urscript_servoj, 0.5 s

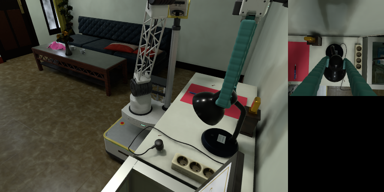R joints -55 16 68 1 96 -30, 484 616 254, -2 2 -100, 100 -9 -2, 64. Torso joints 123. Camera 1080 610 581, -73 -41 -55, -50 86 2
servoj([-0.9547, 0.2797, 1.1793, 0.0248, 1.6764, -0.5232])
rq_move(169)
set_torso([0.123])

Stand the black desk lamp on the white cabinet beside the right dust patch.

servoj([-0.9517, 0.2864, 1.1704, 0.0301, 1.6884, -0.5252])
rq_move(127)
